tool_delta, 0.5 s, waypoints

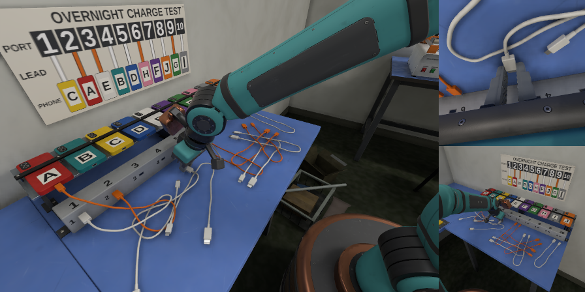R -106 387 431, -36 90 25, -56 0 -83, 15. Camera 403, -1 59 80, 100 2 0

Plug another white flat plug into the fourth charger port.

R498485498520500543492
